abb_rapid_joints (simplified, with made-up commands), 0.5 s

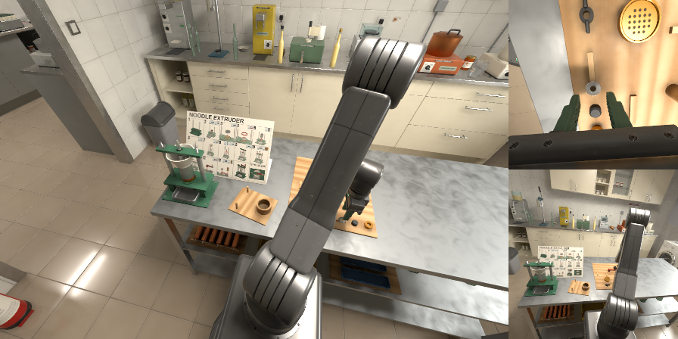R joints 23 47 101 0 32 -111, 433 -227 72, 0 0 -100, 100 -3 0, 37. Torso joints 538. Base. Head 13 45. Camera -89 18 762, 69 16 -71, 23 -97 0
MoveAbsJ [22.7,47.1,100.8,-0.2,32.0,-111.1], v10, fine, tool0;
g_MoveTo 37.2;
Set_torso [537.6];
Set_base [0.0,0.0,0.0];
Set_head [13.3,44.9];

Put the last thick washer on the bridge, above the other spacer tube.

MoveAbsJ [22.7,52.2,100.6,-0.2,27.1,-111.1], v80, fine, tool0;
Set_base [-0.2,-0.2,0.0];
